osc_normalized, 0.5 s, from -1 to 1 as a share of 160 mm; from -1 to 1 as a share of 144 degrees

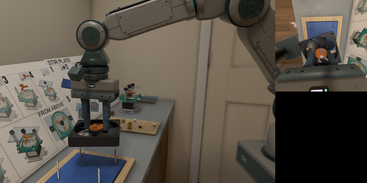R 653 73 128, -1 0 -100, 97 -23 -1, 40. Base. Camera 571 622 341, -4 -97 -22, -100 4 2

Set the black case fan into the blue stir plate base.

[0.060, 0.065, -0.084, 0.000, 0.000, -0.017, 0.99, 0.000, 0.000, 0.000]
